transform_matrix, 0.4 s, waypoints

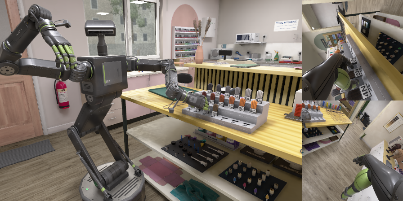R 290 -424 351, 0 0 -100, 100 0 0, 96, tips 15 -12 123, 21 106 124, 4 106 125, -13 107 122, -28 104 102. L 656 173 60, 18 83 -53, -98 21 0, 23, tips 15 -21 124, 15 -73 125, 6 -44 73, -10 -42 62, -22 -40 56. Base. Camera 1020 -844 421, -57 77 -28, 81 59 -2
right matrix: 0.000 1.000 -0.002 0.290 1.000 0.000 0.002 -0.424 0.002 -0.002 -1.000 0.351; gripper: 0.096; thumb: 0.015 -0.012 0.123; index: 0.021 0.106 0.124; middle: 0.004 0.106 0.125; ring: -0.013 0.107 0.122; little: -0.028 0.104 0.102
left matrix: -0.109 -0.978 0.177 0.656 -0.514 0.208 0.832 0.173 -0.851 0.000 -0.525 0.060; gripper: 0.023; thumb: 0.015 -0.021 0.124; index: 0.015 -0.073 0.125; middle: 0.006 -0.044 0.073; ring: -0.010 -0.042 0.062; little: -0.022 -0.040 0.056
base: 0.000 0.000 0.000

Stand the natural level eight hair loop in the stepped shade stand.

right matrix: 0.000 1.000 -0.001 0.290 1.000 0.000 0.001 -0.424 0.001 -0.001 -1.000 0.351
left matrix: -0.237 -0.962 0.138 0.604 -0.616 0.259 0.744 0.190 -0.751 0.091 -0.654 0.113; thumb: 0.015 -0.019 0.124; index: 0.015 -0.075 0.125; middle: 0.006 -0.044 0.074; ring: -0.010 -0.042 0.064; little: -0.022 -0.040 0.059
